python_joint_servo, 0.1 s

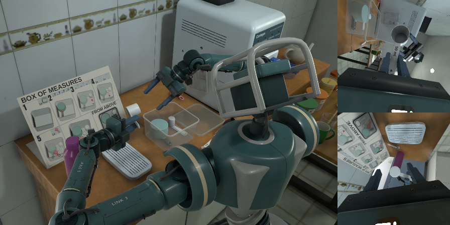R joints 105 21 -81 100 -81 59 152, 439 100 294, 20 65 -73, -88 -21 -43, 71. L joints 86 95 -91 127 -4 37 1, 379 204 265, 36 -93 -7, 7 -5 100, 19. Torso joints 328. Base. Camera -406 597 956, 67 -45 -59, -52 -85 6
right.servo_j([1.827, 0.369, -1.412, 1.748, -1.410, 1.028, 2.645])
right.gripper.move(0.071)
left.servo_j([1.499, 1.666, -1.587, 2.222, -0.068, 0.647, 0.024])
left.gripper.move(0.019)
torso.move(0.328)
base.move(0.000, 0.000, 0.000)

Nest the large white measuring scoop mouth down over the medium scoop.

right.servo_j([1.820, 0.370, -1.409, 1.746, -1.416, 1.013, 2.649])
left.servo_j([1.471, 1.588, -1.665, 2.238, 0.188, 0.551, -0.187])
left.gripper.move(0.010)
